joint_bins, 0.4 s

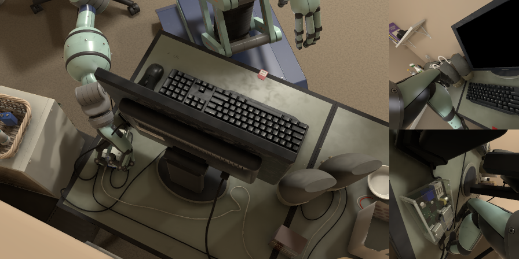R joints 16 57 -3 78 68 -45 -93, 602 -612 29, 57 -56 -60, 56 80 -22, 14, tips 17 27 107, 17 68 108, 6 43 74, -10 40 66. L joints 111 5 -81 93 73 -98 85, 505 -93 330, 0 0 -100, -100 0 0, 96, tips 15 12 123, 21 -106 124, 4 -106 125, -13 -107 122. Torso joints 292. Camera 1006 -490 1240, -34 10 -94, 33 94 -2

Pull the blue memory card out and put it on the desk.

128 126 127 124 129 131 124 36 128 128 128 128 128 128 128 128 128 128 128 128 128 128 128 128 128 128 128 255 128 128 128 128 128 128 128 128 128 128 128 128 128
